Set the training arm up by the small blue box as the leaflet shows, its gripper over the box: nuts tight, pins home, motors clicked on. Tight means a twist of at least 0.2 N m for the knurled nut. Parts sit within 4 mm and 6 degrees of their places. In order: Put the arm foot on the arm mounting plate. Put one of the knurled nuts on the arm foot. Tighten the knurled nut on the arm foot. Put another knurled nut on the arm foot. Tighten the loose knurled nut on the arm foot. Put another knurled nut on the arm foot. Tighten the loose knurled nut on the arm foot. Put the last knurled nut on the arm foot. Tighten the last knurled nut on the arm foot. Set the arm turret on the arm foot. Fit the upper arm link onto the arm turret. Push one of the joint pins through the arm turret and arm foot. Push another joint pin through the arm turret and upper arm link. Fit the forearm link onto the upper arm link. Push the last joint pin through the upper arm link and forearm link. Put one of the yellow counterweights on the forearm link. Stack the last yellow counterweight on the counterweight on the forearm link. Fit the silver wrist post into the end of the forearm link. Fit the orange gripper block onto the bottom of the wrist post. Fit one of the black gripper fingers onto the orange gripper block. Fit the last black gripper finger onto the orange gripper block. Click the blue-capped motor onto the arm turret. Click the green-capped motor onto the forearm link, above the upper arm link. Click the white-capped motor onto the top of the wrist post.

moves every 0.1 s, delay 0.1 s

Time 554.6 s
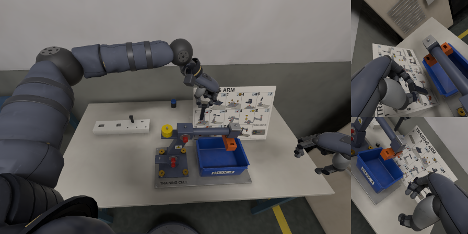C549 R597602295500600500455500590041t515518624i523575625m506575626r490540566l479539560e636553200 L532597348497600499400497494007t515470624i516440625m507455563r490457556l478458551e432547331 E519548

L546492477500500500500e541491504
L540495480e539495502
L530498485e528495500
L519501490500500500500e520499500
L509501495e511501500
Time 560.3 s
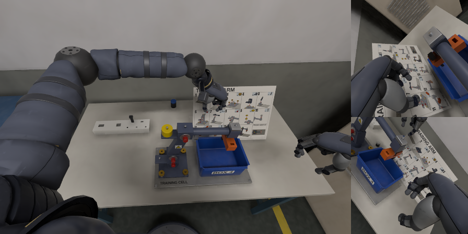C549 R597602295500600500455500589041t515518624i523575625m506575626r490540566l479539560e636553200 L530609357495599515400496493021t515478624i515428626m507456574r490460566l479461560e432550331 E519548

L448510528508500500500
L447512526509500500500
L447512525509500500500
L445515522508500500500
L445515521508501500500e464506481
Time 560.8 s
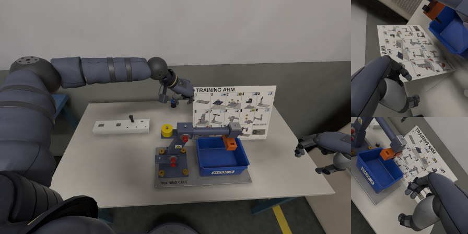C549 R597601295500600500455500589041t515518624i523575625m506575626r490540566l479539560e636552200 L500615372495595531400497492021t515478624i515428626m507456574r490460566l479461560e409553323 E519548

L445517519509501500500e466506479
L446518517509500500500e468506478
L445521514508500500500
L445522513509500500500
L445523511509500500500
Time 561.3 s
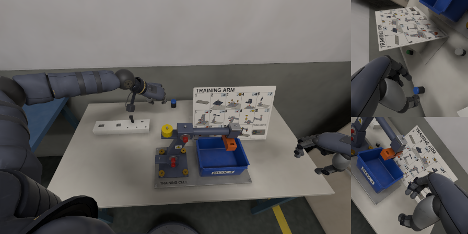C549 R597601295500600500455500589041t515518624i523575625m506575626r490540566l479539560e636552200 L467627381495588548400498493021t515478624i515428626m507456574r490460566l479461560e391557310 E519548

L445526508509500500500
L447528504509500500500
L451529499510501500500
L459528495509501500500
L467527492508500500500
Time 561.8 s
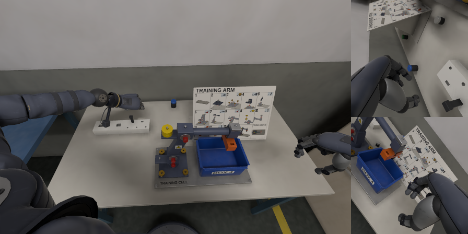C549 R597601295500600500455500589041t515518624i523575625m506575626r490540566l479539560e636552200 L443640382496579561400500493021t515478624i515428626m507456574r490460566l479461560e381563296 E519548

L475524491506500500500
L483519490505501501500
L491513492504501501500
L497506496
L500501499500500500500
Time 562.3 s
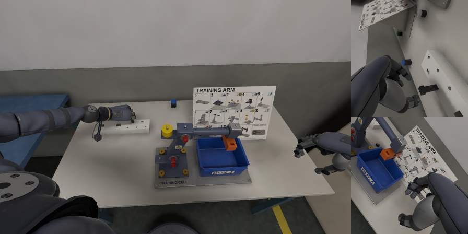C549 R597601295500600500455500589041t515518624i523575625m506575626r490540566l479539560e636552200 L435649378496574567400500494021t515478624i515428626m507456574r490460566l479461560e378568290 E519548

hold
L500500500
L499503503
L499509508500501500500
L500513511
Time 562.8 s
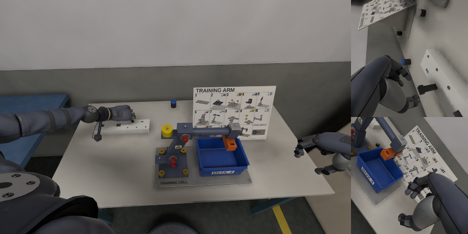C549 R597601295500600500455500589041t515518624i523575625m506575626r490540566l479539560e636552200 L435650380496574567400500494021t515478624i515428626m507456574r490460566l479461560e379570291 E519548

L499516513
L499514513
L500511509
L500506505
L500502502
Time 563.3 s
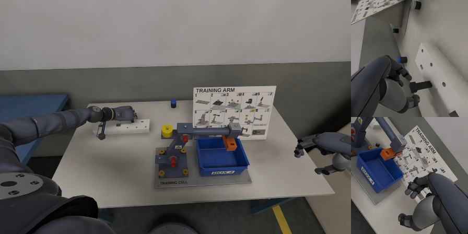C549 R597601295500600500455500589041t515518624i523575625m506575626r490540566l479539560e636552200 L434657385496574567400500495021t515478624i515428626m507456574r490460566l479461560e383577294 E519548

hold
hold
Lt500495500i500506500
hold
Li500506500
Lt500496500i500506500
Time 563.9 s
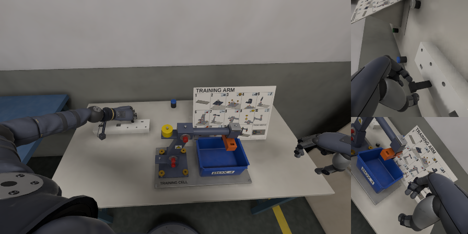C549 R597601295500600500455500589041t515518624i523575625m506575626r490540566l479539560e636552200 L434657385496574567400500495013t515473624i515433626m507456574r490460566l479461560e383577294 E519548

Lt500497500i500506500
Lt500496500i500506500
Lt500496500i501506500
Lt500497499i501505498
Lt501490497i502512496m500500498r500500498l500499498
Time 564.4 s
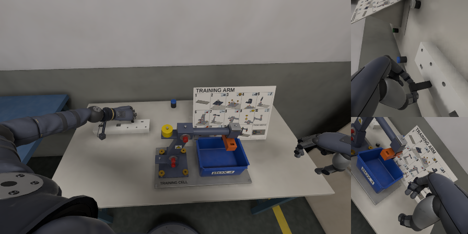C549 R597601295500600500455500589041t515518624i523575625m506575626r490540566l479539560e636552200 L434657385496574567400500495008t515471625i516439626m507456574r490460566l479461560e383577294 E519548

Lt502482494i503518493m500500497r500500497l501500497
Lt502480494i503518493
Lt502480494i503519493m500500497r500500497l501500497
Lm500500497r500500497
Lm500500497l500500497
Lm500500497r500500497l500500498
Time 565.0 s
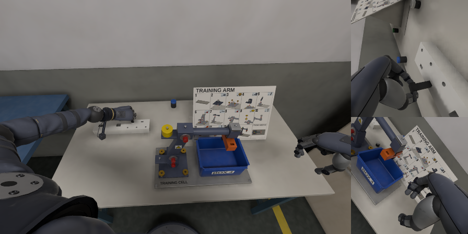C549 R597601295500600500455500589041t515518624i523575625m506575626r490540566l479539560e636552200 L434657385496574567400500495006t515470624i516440625m507456569r490460561l479461555e383577294 E519548

L500494500
L500483500m500500497r500499497l500499498
L500473500
L500468499m500500497l500499498
L502464495m500500497r499499499
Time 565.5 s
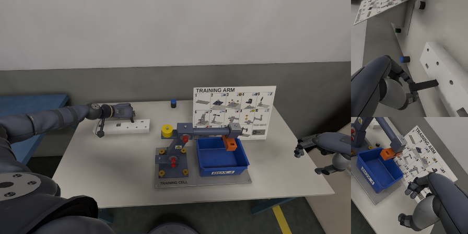C549 R597601295500600500455500589041t515518624i523575625m506575626r490540566l479539560e636552200 L434649385496574567400500495007t515470624i516440625m507456565r491459558l479460552e380570293 E519548

L505459489
L509453484
L512447481m500499499r500499499l500499499
L515445478
L517445477
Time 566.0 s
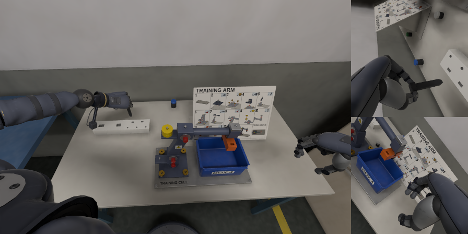C549 R597601295500600500455500589041t515518624i523575625m506575626r490540566l479539560e636552200 L439623378496574567400500495007t515470624i516440625m507455563r490458557l478459551e373556285 E519548

L519446476
L521448475
L524450475
L527452474
L529454472
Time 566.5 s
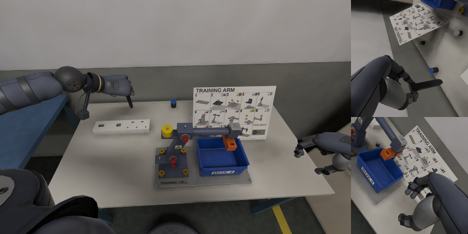C549 R597601295500600500455500589041t515518624i523575625m506575626r490540566l479539560e636552200 L451594364496574567400500494007t515470624i516440625m507455562r490458556l478459551e371551279 E519548

L532456471499500501500
L535459471
L538462471
Re500501500 L541466470500500500500e520497537
L544470469e528493544
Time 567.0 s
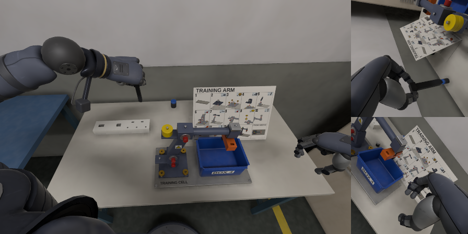C549 R597601295500600500455500589041t515518624i523575625m506575626r490540566l479539560e636553200 L470572348495575566400499494007t515470624i516440626m507455562r490458556l478459551e377552292 E519548

L546473469e538491550
L549478468e548488553
L551483469500500501500e558482552
L553489470e566477546
L554495471
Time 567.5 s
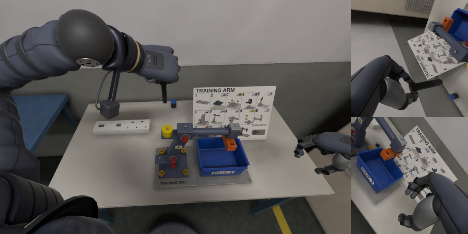C549 R597601295500600500455500590041t515518624i523575625m506575626r490540566l479539560e636553200 L496559331494574567400498494007t515470624i516440626m507455562r490458556l478459551e405543320 E519548

L555501473
L556508475500500500500
L556515478
L554522481500500500500
L551529486
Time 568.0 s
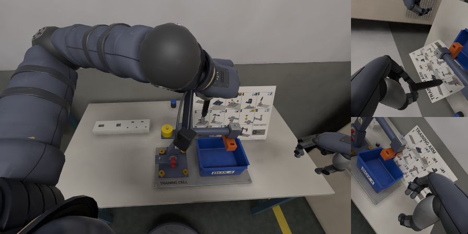C549 R597601295500600500455500589041t515518624i523575625m506575626r490540566l479539560e636553200 L527563319493574567400497493007t515470624i516440626m507455562r490458556l478459551e445538331 E519548

L547537492500500500500e551513499
L541544498
L533546503500501500500
L525544507
L516537509
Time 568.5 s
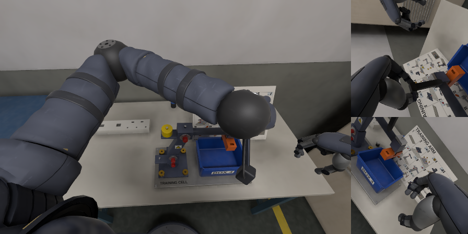C549 R597602295500600500455500589041t515518624i523575625m506575626r490540566l479539560e636553200 L549585317492574567400496493007t515470624i516440626m507455562r490458556l478459551e465549331 E519548

L509527508
L504516506
L501507503
hold
L499500500
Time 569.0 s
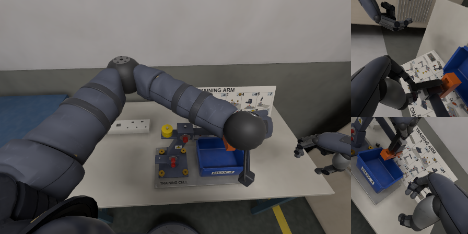C549 R597601295500600500455500589041t515518624i523575625m506575626r490540566l479539560e636553200 L553595320493574567400496493007t515470624i516440626m507455562r490458556l478459551e466554331 E519548

hold
L500503500500499501500
L500508500
L500511500500499501500
L500509500500500501500e501501500
Re501498500 L500507500
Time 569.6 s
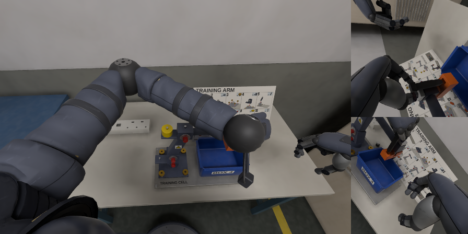C549 R597601295500600500455500589041t515518624i523575625m506575626r490540566l479539560e636553200 L553599320491574566400495492007t515470624i516440626m507455562r490458556l478459551e466556330 E519548

L500506500
L499505499
L499503499
hold
hold
